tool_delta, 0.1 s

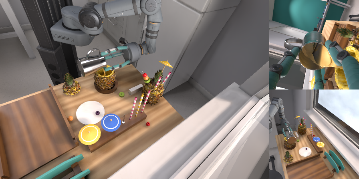R -84 448 526, -81 -1 -59, -52 50 70, 70. Base. Camera 638, 12 77 63, 99 -15 0

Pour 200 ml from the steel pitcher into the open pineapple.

R502499498503505500480 B500500500
